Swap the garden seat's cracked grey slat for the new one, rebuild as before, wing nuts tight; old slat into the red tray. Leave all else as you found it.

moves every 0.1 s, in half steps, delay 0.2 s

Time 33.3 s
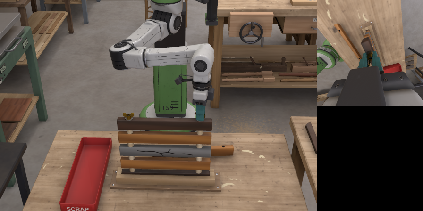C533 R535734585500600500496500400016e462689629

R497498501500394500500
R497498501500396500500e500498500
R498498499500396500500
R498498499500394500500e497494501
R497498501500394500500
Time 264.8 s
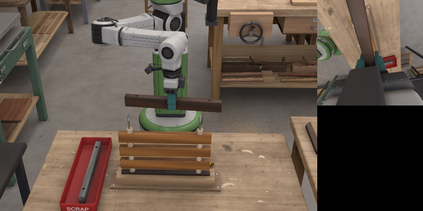C533 R505723587501600500490500401028e441671646

R493498501500498500500
hold
hold
R502512501
R502526501
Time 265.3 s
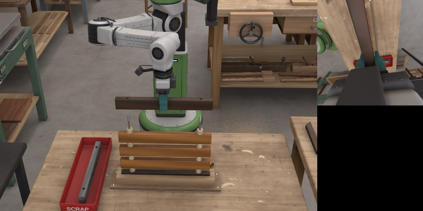C533 R501723587500600500495500400028e440672647

R500534500
R500532500
R500524500
R502516501
R501508503
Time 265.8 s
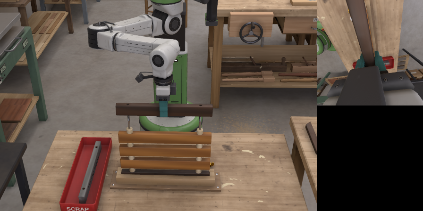C533 R501731587500600500495500400028e439677647

hold
hold
hold
R500514500
R500534500e502514497
R500550500e498524499
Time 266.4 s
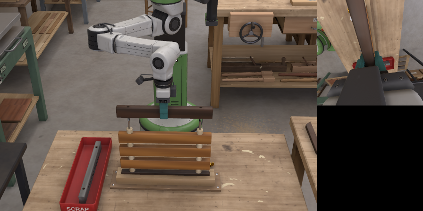C533 R501733587500600500495500400028e439678647

R500552500e497526501
R500542500
R500526500
hold
hold
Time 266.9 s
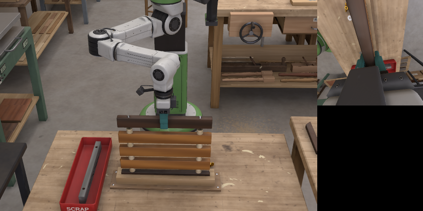C533 R501745587500600500495500400028e439684646

R499498502
hold
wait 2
R500498500500500500515
hold
hold
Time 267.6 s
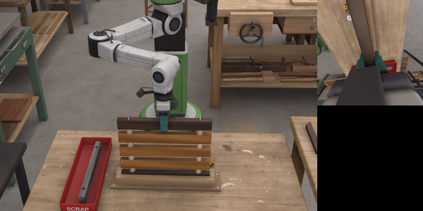C533 R501746587501600500495500400028e439685646

hold
hold
hold
hold
hold
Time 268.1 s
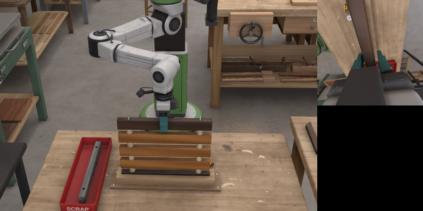C533 R501746587501600500495500400043e439685646

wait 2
R502482501
R502460501
R501434503
R501418507
R506426522e497452510
R513446542
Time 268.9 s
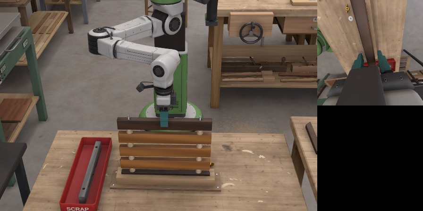C533 R501735587501600500495500400043e439678647

R522472570
R530498589
R536526590e487504515
R541550578e493516505
R543572554e504534489
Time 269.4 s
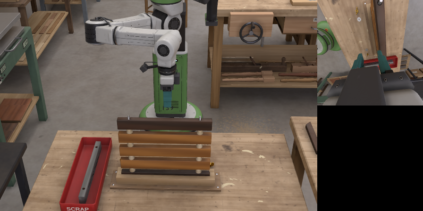C533 R508728606500600499495499400043e435673652

R542590531
R540600511
R537602500
R537602496
R537602496e534562473
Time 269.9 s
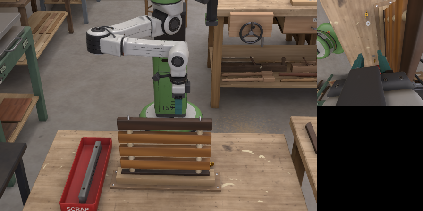C533 R519752613500600500495500400043e439688646

R536600497
R536600497
R537602496500500500500
R534602496
R534596496e541558489
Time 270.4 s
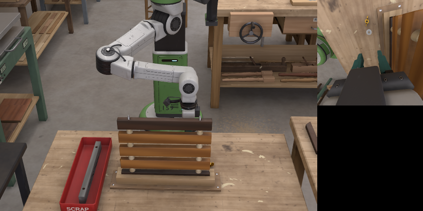C533 R529780612500600500495500400043e449706640

R532588497e540550491
R524566498
R514542499
R505520499
hold
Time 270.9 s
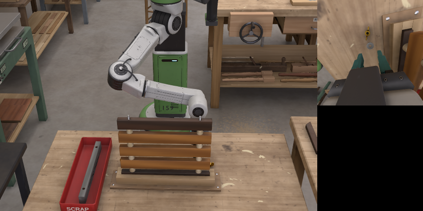C533 R536801612500600500495500400043e458718638

hold
R500498500
R500502500
R500516500
R502532501
R502546501
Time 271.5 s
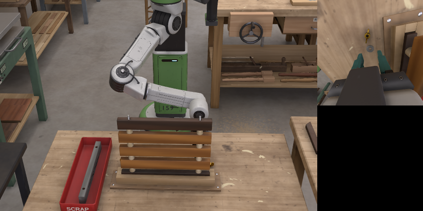C533 R536803612500600500495500400043e458720639

R500550500
R500538500
R500522500
hold
R500502500
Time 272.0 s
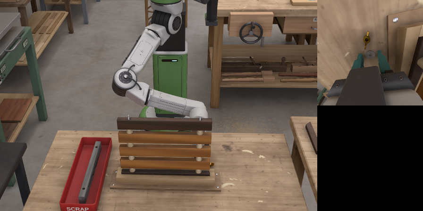C533 R536813612500600500495500400043e461726640

hold
R500502500500500500460
R500502500500500500460
R500500500500500500460
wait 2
R500500500500500500464
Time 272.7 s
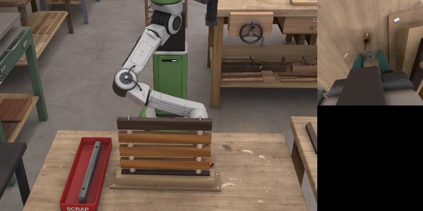C533 R536814612500600500495500400031e461726640

hold
hold
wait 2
R500484500
R500462500
R500434500e486460488
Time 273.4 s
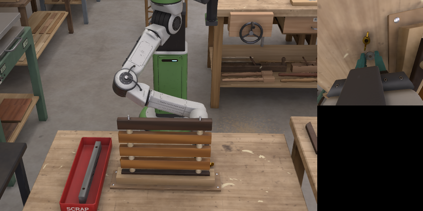C533 R536812612500600500495500400028e460725640

R502412501e483446486
R499398502e482442487
R499394502e484442488
R501392503e484438488
R501392503
